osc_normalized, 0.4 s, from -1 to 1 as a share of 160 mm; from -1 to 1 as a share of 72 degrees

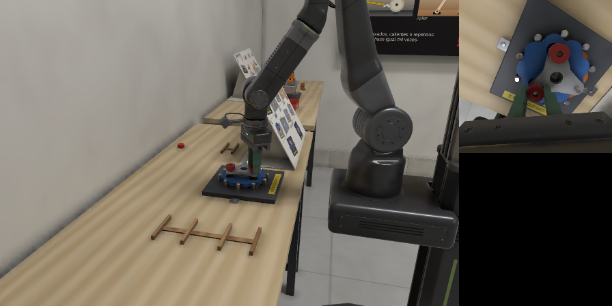R 389 29 68, 0 0 -100, 55 -83 0, 26. Base. Camera 184 1013 494, 26 -90 -35, -96 -27 0

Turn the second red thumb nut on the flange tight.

[0.000, 0.004, -0.002, 0.006, -0.001, -0.698, 0.70, 0.000, 0.000, 0.000]
